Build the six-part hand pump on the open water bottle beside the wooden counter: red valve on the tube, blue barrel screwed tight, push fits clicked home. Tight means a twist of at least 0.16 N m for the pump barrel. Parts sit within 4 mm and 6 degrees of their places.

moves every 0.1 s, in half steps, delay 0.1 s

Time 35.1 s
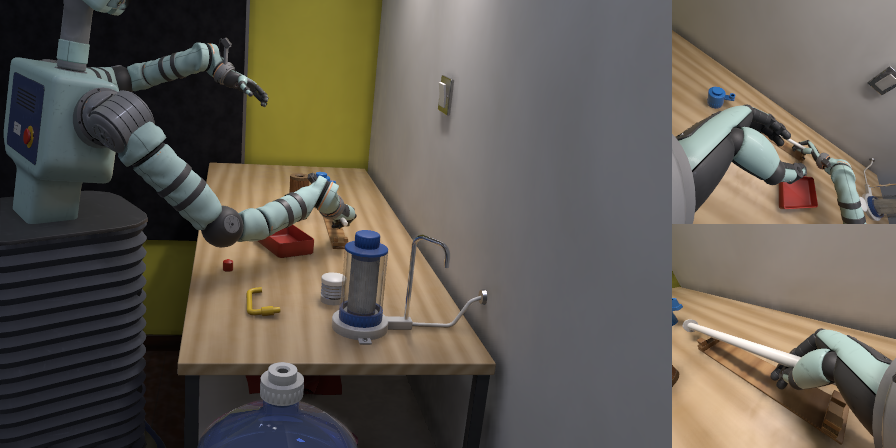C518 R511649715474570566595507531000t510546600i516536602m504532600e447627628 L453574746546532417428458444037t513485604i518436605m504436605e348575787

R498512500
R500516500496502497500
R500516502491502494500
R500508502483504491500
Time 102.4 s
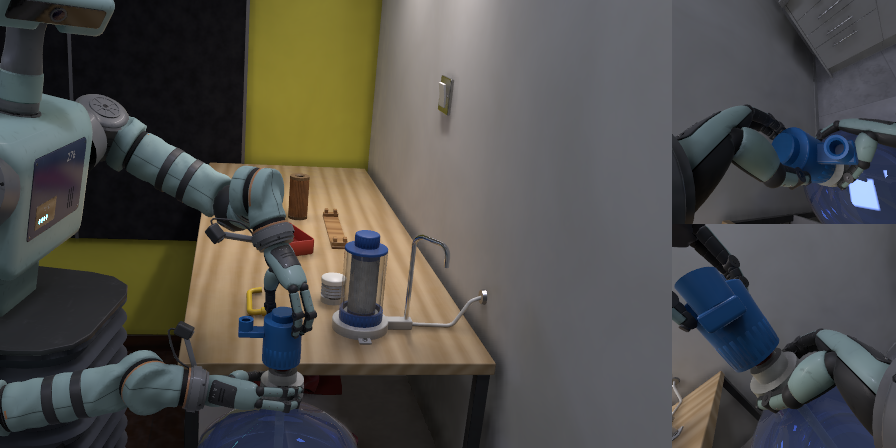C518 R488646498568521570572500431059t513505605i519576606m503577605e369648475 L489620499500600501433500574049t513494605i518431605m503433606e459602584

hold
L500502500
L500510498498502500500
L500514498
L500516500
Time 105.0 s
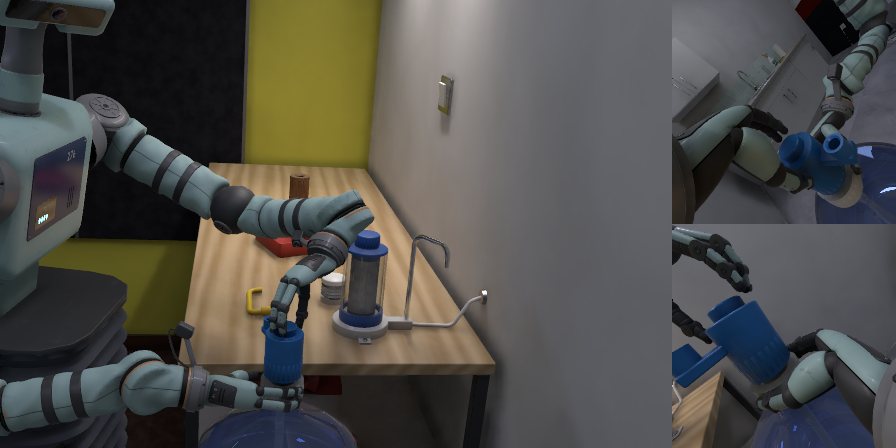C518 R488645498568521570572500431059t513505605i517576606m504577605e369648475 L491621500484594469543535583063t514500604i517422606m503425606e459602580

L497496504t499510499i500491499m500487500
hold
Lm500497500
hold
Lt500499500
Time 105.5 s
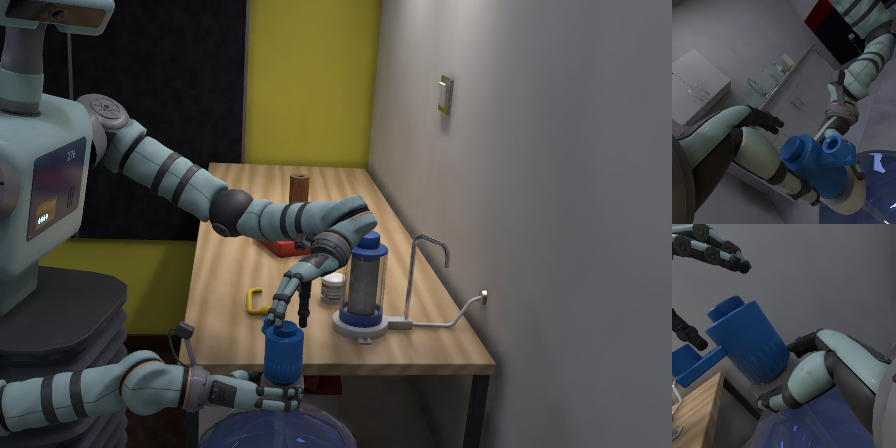C518 R488645498568521570572500431059t513505605i517576606m504577605e369648475 L491620501481591464542541581081t513511603i518411604m503410606e458604581

L505496495500496498500
L521496486498488498500
L531498475500482500500
L533498464500480500500
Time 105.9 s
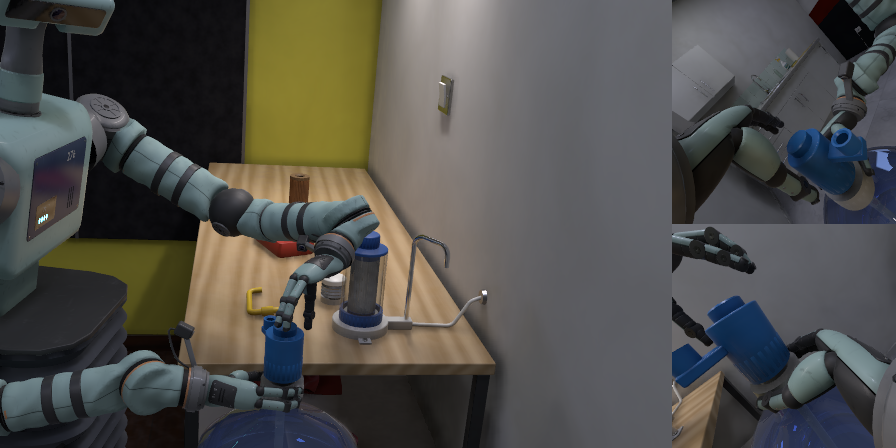C518 R488646498568521570572500431059t513505605i517576606m504577605e369648475 L494620499484591463537541584081t513510603i518411604m503411606e458603580

L531496447500478500500
L522496427500478498500
L502496417500480498500
L475496418500478498500
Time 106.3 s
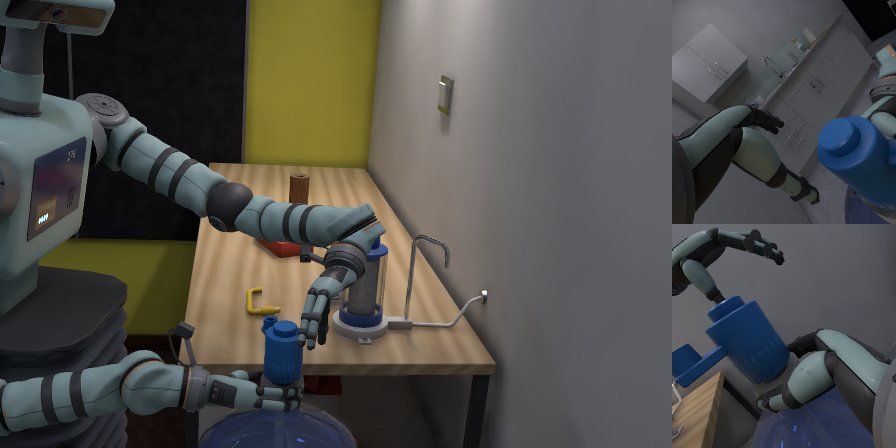C518 R488646498568521570572500431059t513505605i517576606m504577605e369648475 L500621485489591461523541588081t513510603i518411604m503411606e458598570

L450498433500478498500
L429496456498478498500
L421494485498478498500
L420496515498480500500e497546569
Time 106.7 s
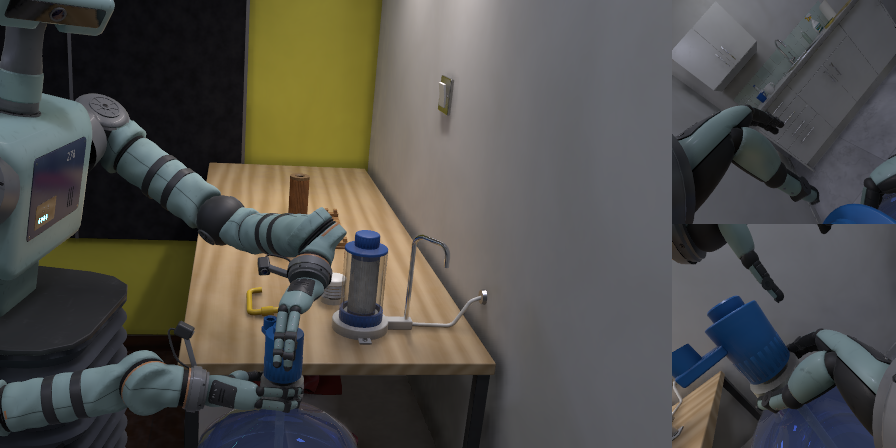C518 R488646498568521570572500431059t513505605i517576606m504577605e369648475 L489621473497592460508540591081t513510603i518411604m503411606e454604568

L427498543498482502500e509526591
L444500567500482502500e502522596
L470498580500482502500e491522588
L499498587500482500500
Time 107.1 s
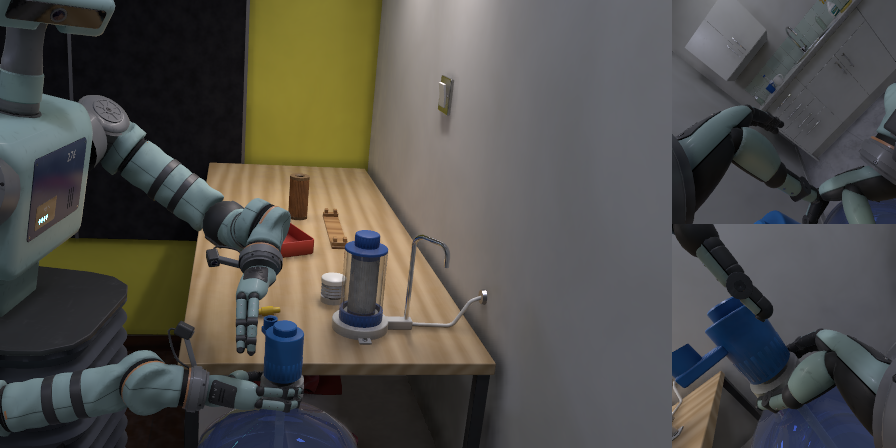C518 R488645498568521570572500431059t513505605i517576606m504577605e369648475 L476621483503591459494541591081t513510603i518411604m503411606e454611586

L530500585502480500500
L557500572502480502500
L578498550500480500500
L589498525500480500500
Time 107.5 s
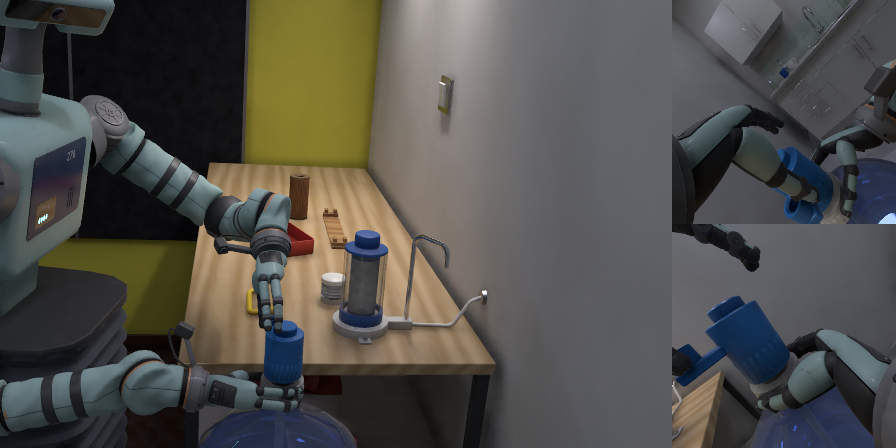C518 R488645498568521570572500431059t513505605i517576606m504577605e369648475 L485621500508591460480541589081t513510603i518411604m503411606e452614602

L590498497502480500500
L584498467502480498500t499501500
L566496441500480498500
L543496425500478498500
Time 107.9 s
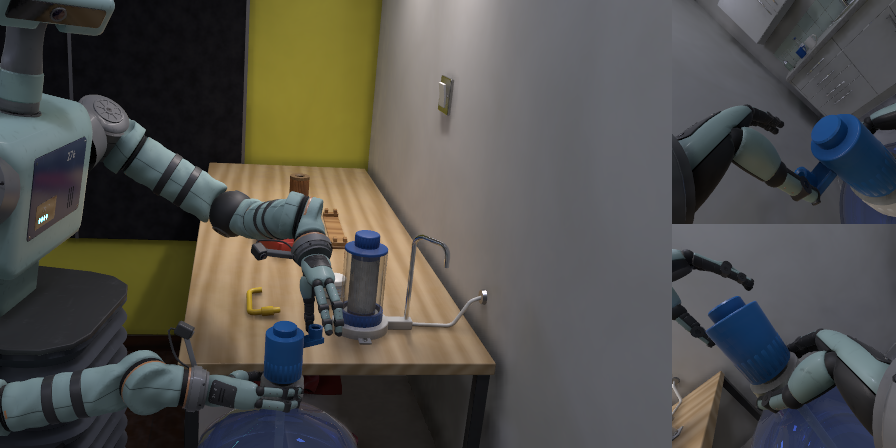C518 R488646498568521570572500431059t513505605i517576606m504577605e369648475 L504621497514591462467540585081t513512603i518411604m503411606e455609597

L514498417500478498500
L484498415500478498500t499498500e499488431
L457496429500482498500
L433494446498488498500t500498500
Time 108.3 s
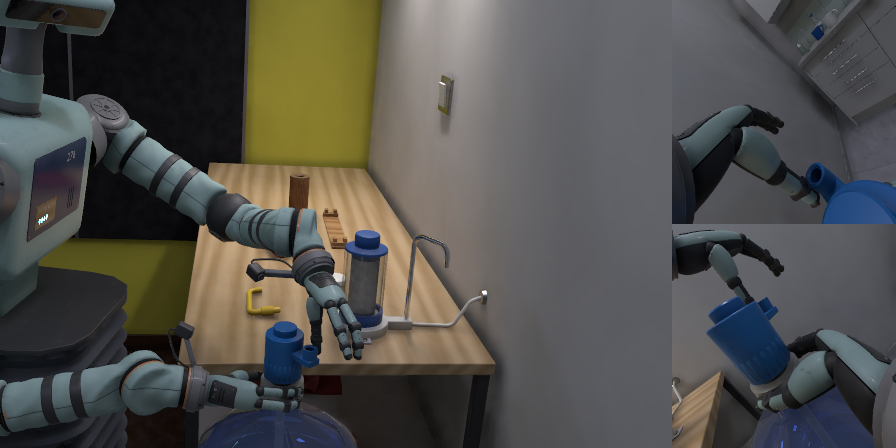C518 R488646498568521570572500431059t513505605i517576606m504577605e369648475 L506621480520592465454540579081t512511603i518411604m503411606e457606580

L418496470498494498500e485520491
L411496499t501499500e493518517
L417498529t502499500e500514543
L429500553t502499500e493524558
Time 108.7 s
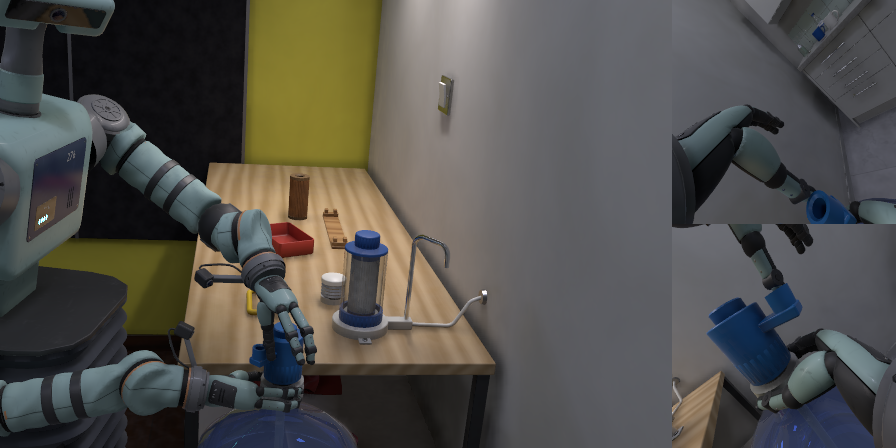C518 R488646498568521570572500431059t513505605i517576606m504577605e369648475 L487621477523591465451541577081t512509603i518411604m503411606e454611581

L451500574t502499500e485532566
L479498588t502498501
L510500587t501498501
L538500579t500498501
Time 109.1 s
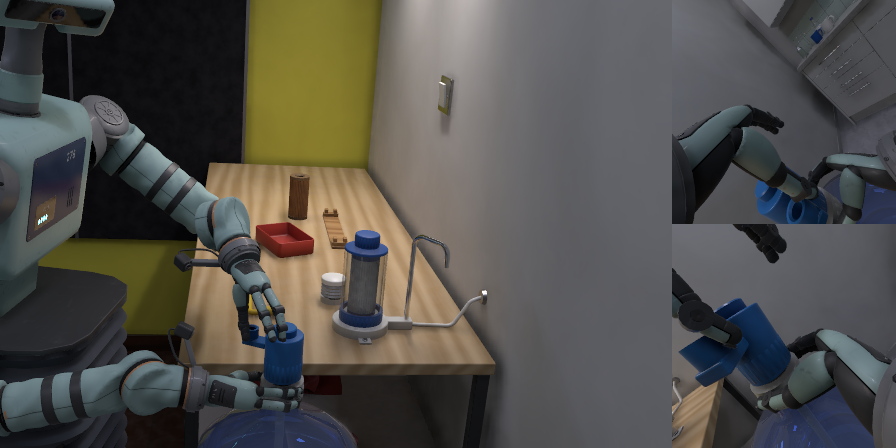C518 R488646498568521570572500431059t513505605i517576606m504577605e369648475 L481621492523591465451542577081t514507603i518411604m503411606e451616592

L562500561t499498500
L578498537
L566496517t498500499
L529494506t498501499
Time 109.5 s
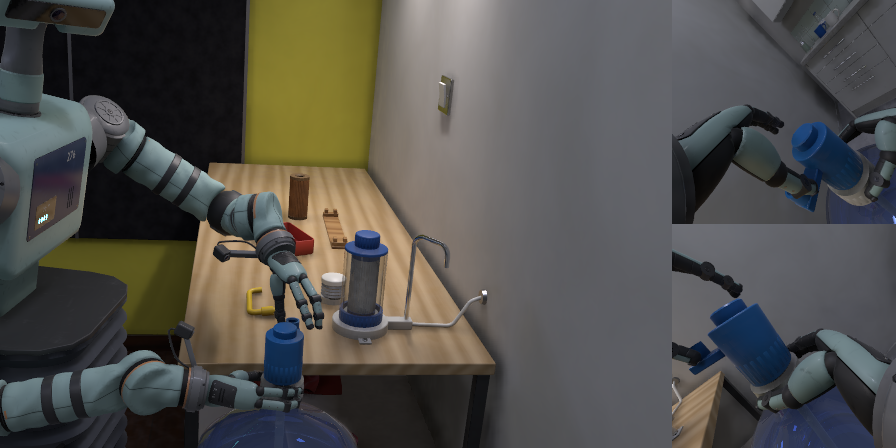C518 R488646498568521570572500431059t513505605i517576606m504577605e369648475 L495622504522591465451541577081t515505604i518411604m503411606e453612604

L504496501
hold
Lt498500500
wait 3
L496498499
hold
hold
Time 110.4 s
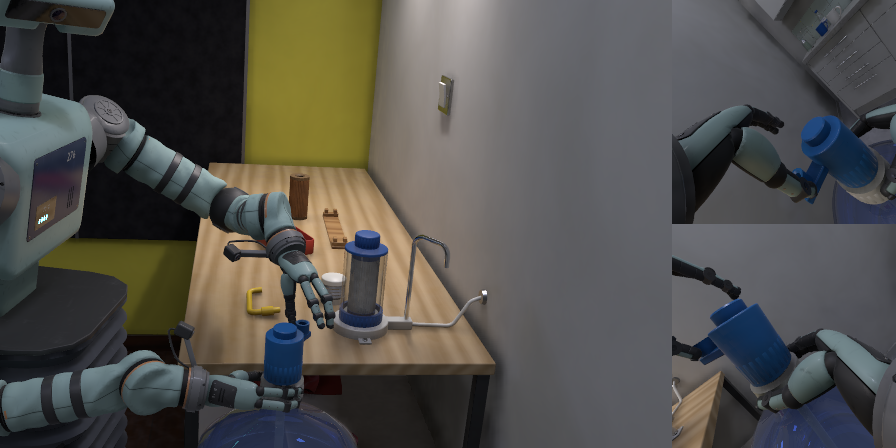C518 R488646498568521570572500431059t513505605i517576606m504577605e369648475 L497622504522591465451541577081t513506603i518411604m503411606e454610605

Lt499500500
L514496490
L546498474
L562498453
L552496433
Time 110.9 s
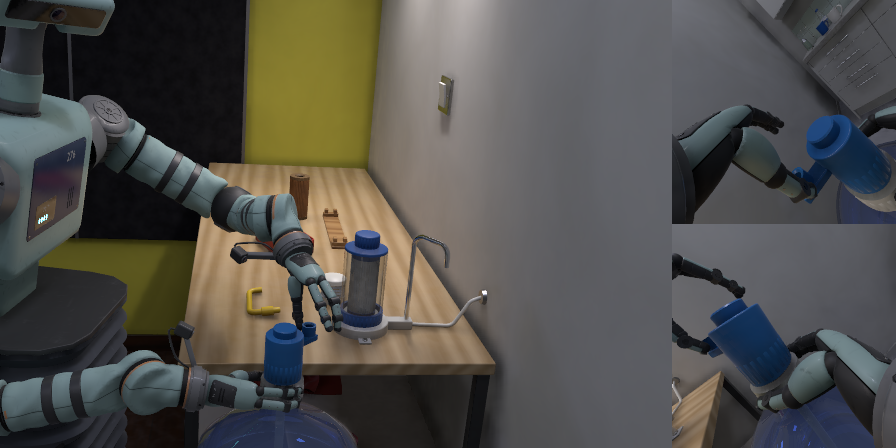C518 R488645498568521570572500431059t513505605i517576606m504577605e369648475 L502622501522591466451541577081t513506603i518411604m503411606e456608601

Rt502543488 L526496419
L494496413
L467496418t501499500
L442496432
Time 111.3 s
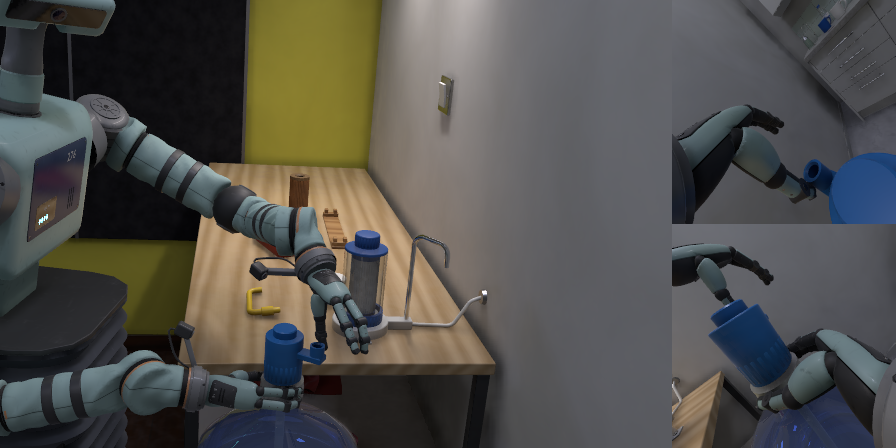C518 R488646498568521570572500431059t513505605i517576606m504577605e369648475 L509622485521591466451540577081t512506603i518411604m503411606e459603584

L423498455t502500500
L412498483
L412496512500500500500
L421496540t502500500e490530543
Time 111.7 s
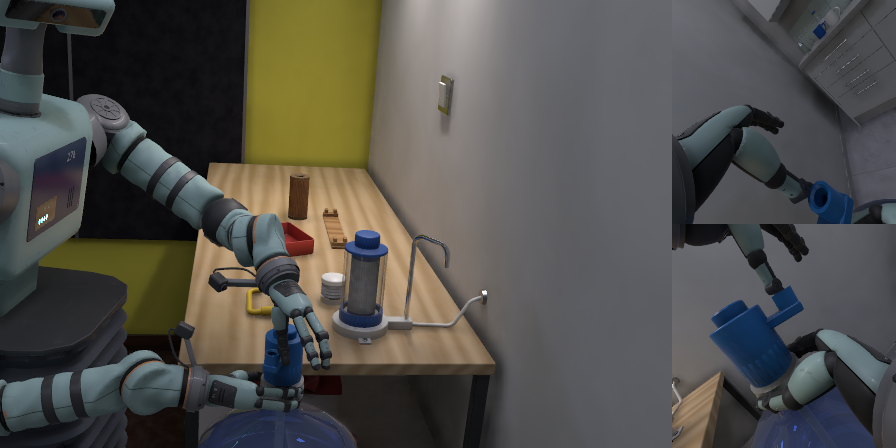C518 R488646498568521570572500431059t513505605i517576606m504577605e369648475 L494622475522591466451541577081t512506603i518411604m503411606e454609577

L439498564e496522564
L464500581e495518578
L492500586e496508583
L522500586
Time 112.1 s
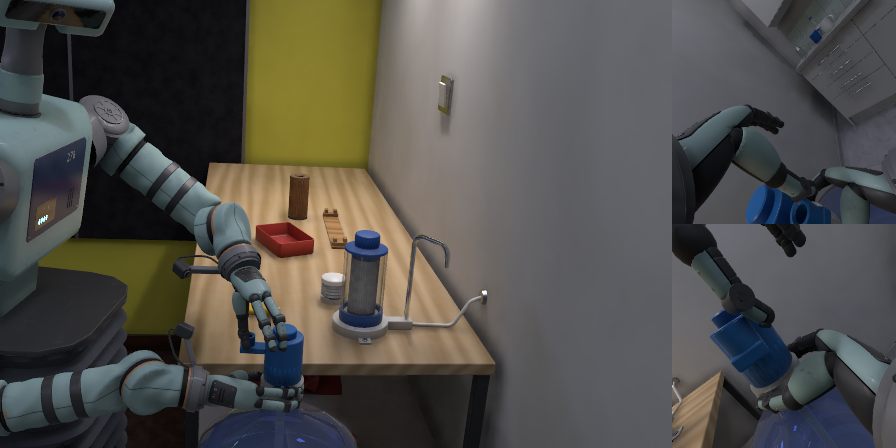C518 R488646498568521570572500431059t513505605i517576606m504577605e369648475 L481622487522591465451541577081t514505603i518411604m503411606e452615590

L547498572
L569498552
L583498526t499501500
L584496496
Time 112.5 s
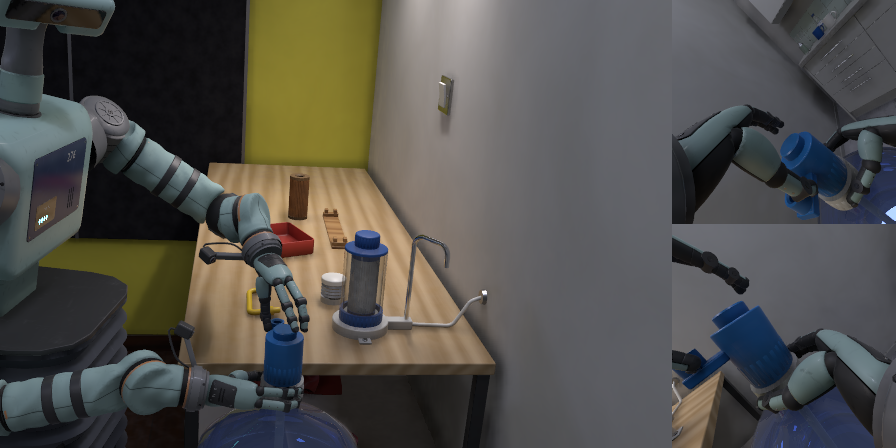C518 R488645498568521570572500431059t513505605i517576606m504577605e369648475 L490623502522591465451541577081t515505603i518411604m503411606e453612604

L576496466t498500500
L560496440
R496498497 L539496424t498499500
R496500497 L510496414t498499500
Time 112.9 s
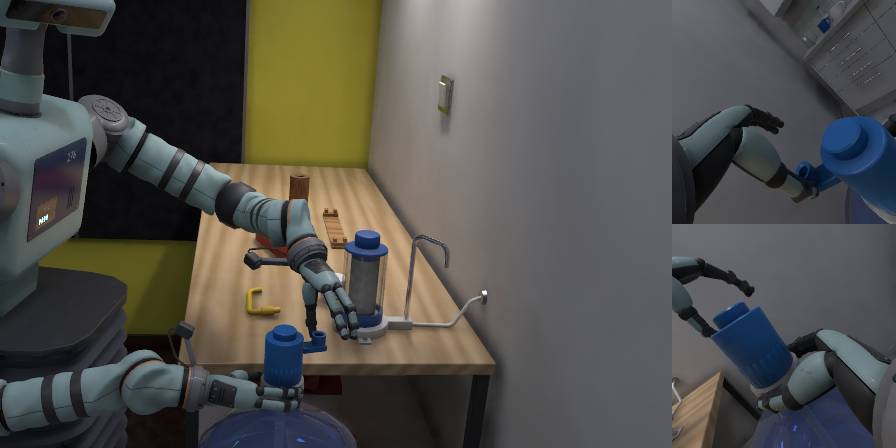C518 R488646498568521570572500431059t513505605i517576606m504577605e369648475 L507623496521592466451540577081t514507603i518411604m503411606e459605596

R496502499 L480496413
R498502500 L452496422e493496440
R498504500 L430496442e489508463
R498506500 L414498469
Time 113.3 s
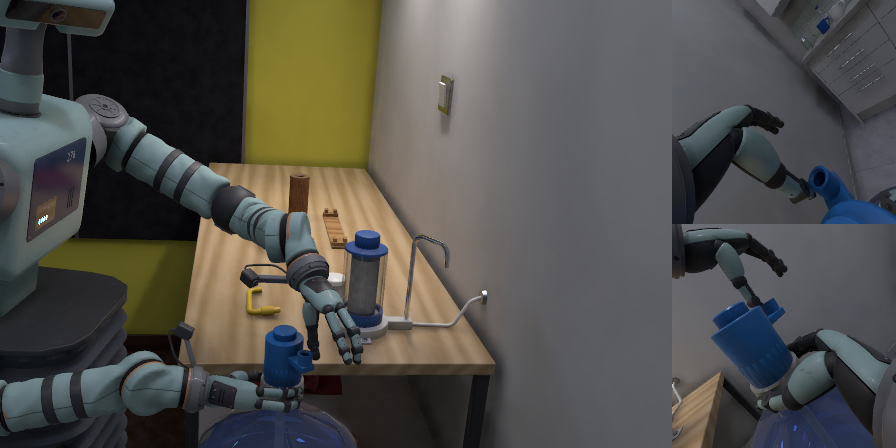C518 R488646498568521570572499431059t514505605i518576606m504577605e369648475 L505622478522592466451540577081t512506603i518411604m503411606e459602580

R498506500 L416498494t501500500
L431496517t502500500
L448498529
L463498532t502501500
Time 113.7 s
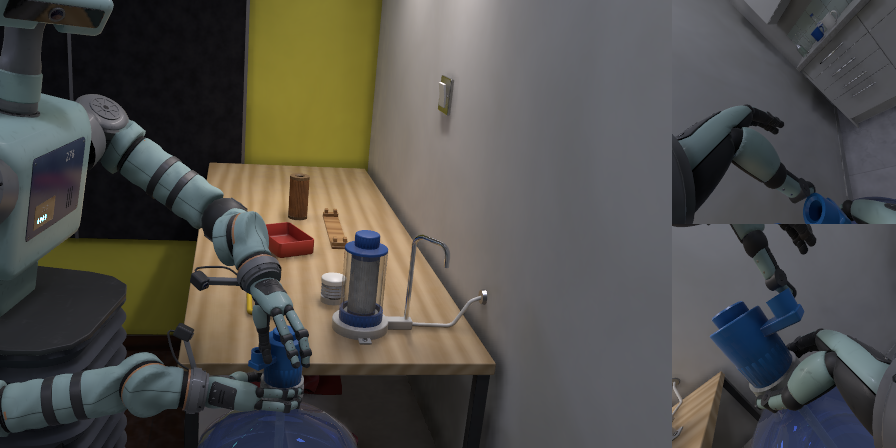C518 R488646498568521570572499431059t515505605i518576606m505577605e369648475 L488622476522591466451541577081t512505603i518411604m503411606e455609580

L476498530
L485498526
Rt499543489i499472496m499484498 L490498520
L493498517
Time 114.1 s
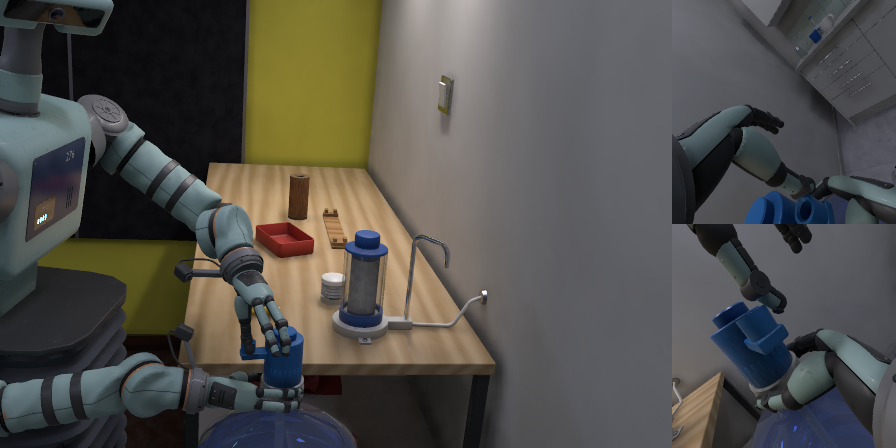C518 R488646498568521570572499431059t515505605i518576606m505577605e369648475 L482622482522591466451541577078t514502604i518411604m503411606e453613586

L495498513
hold
hold
hold
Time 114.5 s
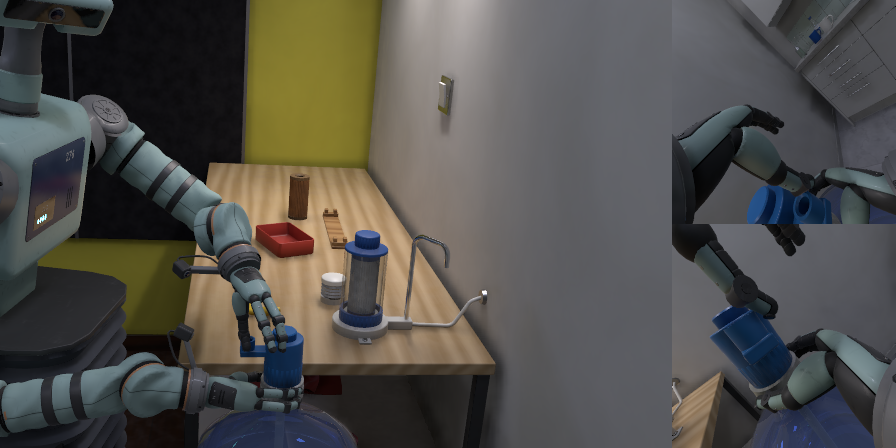C518 R488646498568521570572499431059t515505605i519576606m504577605e369648475 L481622485522591466451541577076t515500604i518411604m503411606e453613588

R498502500 L504498491t498506499
R498498500 L508498479
R498496498 L508498477
R496494497 L506498481t499505500
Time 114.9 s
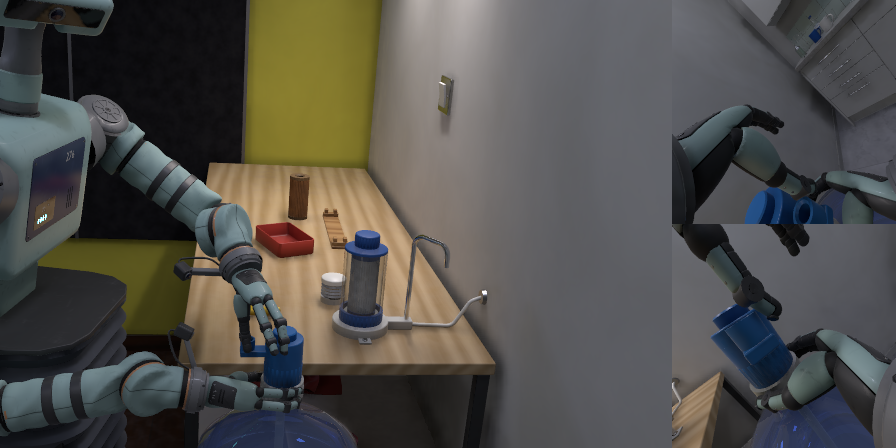C518 R488646498568521570572499430059t514505605i518576606m504577605e369648475 L482622482522591466451540577081t514504603i518411604m503411606e453613586

L500496490t499505500
hold
L498496500t500502500
hold
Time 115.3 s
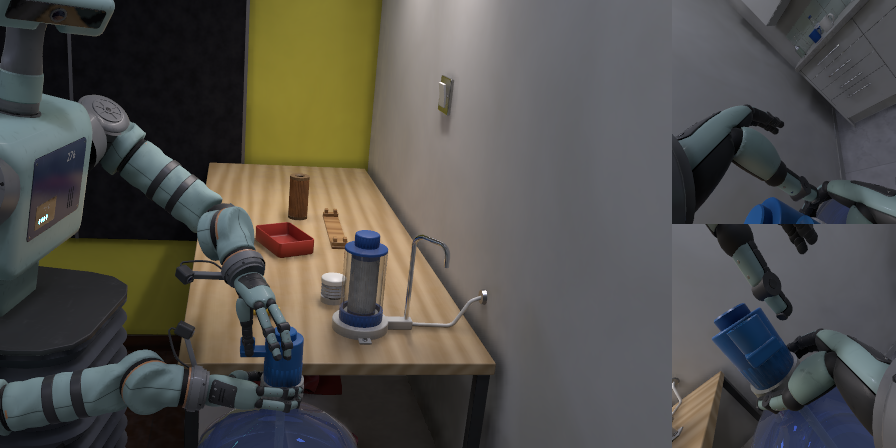C518 R488645498568521570572500430059t513505605i518576606m503577605e369648476 L483622480522591466451541577081t513510603i518411604m503411606e454612583

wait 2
Rt500525497i500484499m500491499
Rt500502500i500499500m500499500
Rt500499500i500501500m500501500
Rt500499500i500501500m500501500
Rt500499500i500502500m500502500
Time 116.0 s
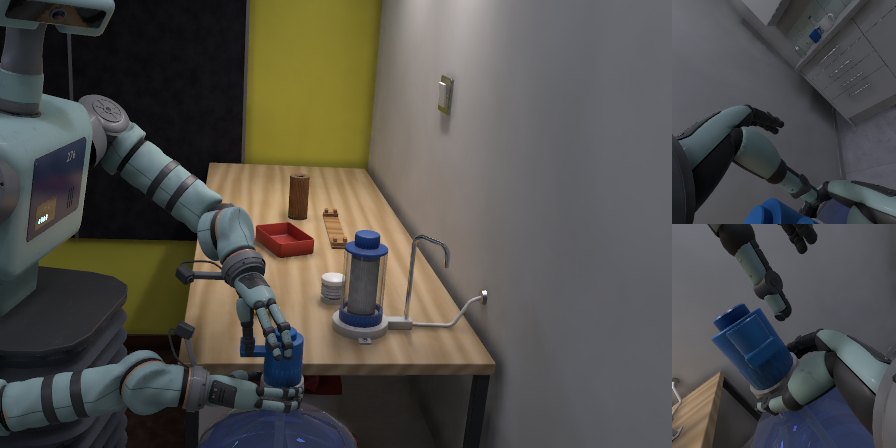C518 R488645498568521570572500431063t513502605i518578605m503578605e369648475 L483622480522591466451541577081t513511603i518411604m503411606e454612583

Rt500499500i500502500m500503500
Rt500492499i500507500m500506500
Rt500494500i500505500m500504500
Ri500502500
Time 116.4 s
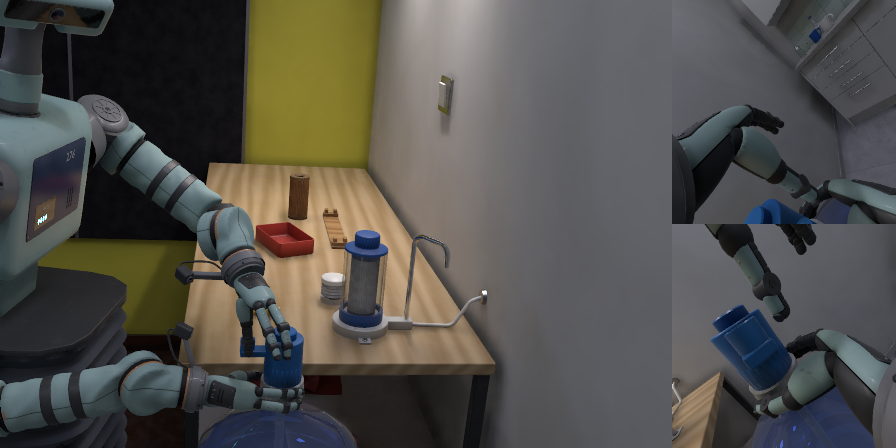C518 R488645497568521570572500431070t513499605i518582606m503581605e369648475 L483622480522591466451541577081t513511603i518411604m503411606e454612583

Ri500498500
Rt500499500i500501500m500502500
hold
hold
